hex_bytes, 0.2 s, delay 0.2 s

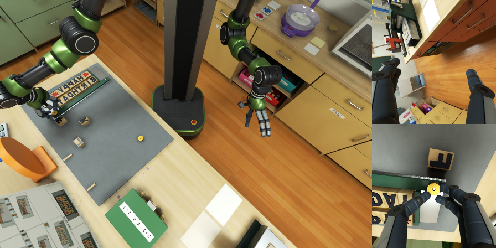R -565 833 412, -2 100 -2, -48 -3 -88, 12, tips 0 -15 144, 12 19 147, -12 9 144. L 381 693 305, 15 62 -77, -11 78 61, 126, tips 0 75 145, 12 -74 147, -12 -74 147. Base. Camera 869, 10 91 41, 99 -10 0

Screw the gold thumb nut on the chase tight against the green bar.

80E7FD7CD7EE82C73DE278007BF80D80085B80D80081E802800800800800800800000800800800800800800800800800800800800
